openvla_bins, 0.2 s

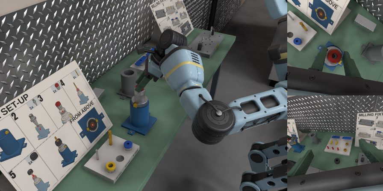R 466 -502 1221, -92 27 28, 7 -59 81, 110. L -17 -39 975, -55 66 51, 3 -59 80, 39. Base. Camera 739, 1 -80 -59

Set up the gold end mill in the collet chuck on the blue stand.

128 128 128 128 128 128 255 128 128 128 128 128 128 107 128 128 128
